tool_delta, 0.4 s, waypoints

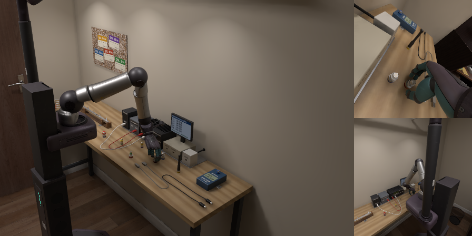R -91 941 1590, 0 100 0, 50 0 -87, 36, tips 15 21 124, 24 72 125, 6 73 125, -10 41 65, -21 39 59. Base. Camera 969, 2 40 92, 100 -4 0

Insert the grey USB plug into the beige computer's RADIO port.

R500500479t500500500i500500500m500500500r500500501l500500500 B500500500
